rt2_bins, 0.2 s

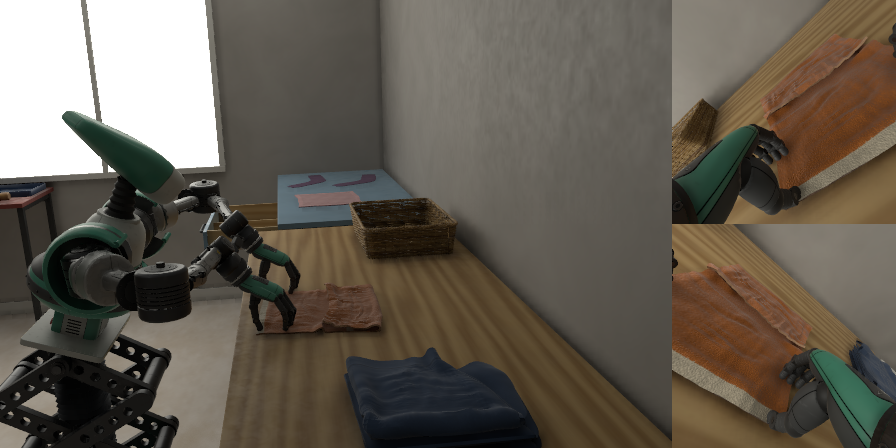R 478 -107 799, 5 -1 -100, 100 -4 5, 47, tips 15 16 124, 21 78 125, 4 78 125, -13 78 121, -27 80 109. L 491 137 798, 5 0 -100, -100 7 -5, 47, tips 15 -16 124, 21 -77 125, 4 -78 125, -13 -78 122, -27 -80 109. Base. Camera 551 -1540 1393, 6 97 -24, 100 -7 -4

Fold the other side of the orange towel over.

0 128 128 127 128 128 128 131 128 128 128 128 128 128 128 128 128 128 128 128 128 128 128 128 128 126 128 128 128 130 128 128 128 128 128 128 128 128 128 128 128 128 128 128 128 128 128 128
